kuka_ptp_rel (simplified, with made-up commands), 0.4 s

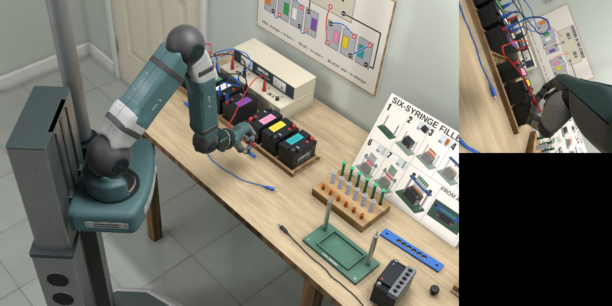R joints -43 42 135 -62 -27, 434 355 902, 56 13 -82, 37 85 38, 0, tips 17 37 105, 20 57 108, 7 45 63. Torso joints 677. Base. Camera 400 -1094 2226, -2 73 -68, 100 5 2

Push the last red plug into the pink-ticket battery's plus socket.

PTP_REL {A1 -0.83, A2 -3.74, A3 -3.60, A4 4.08, A5 29.94}
GRIP(0.1)
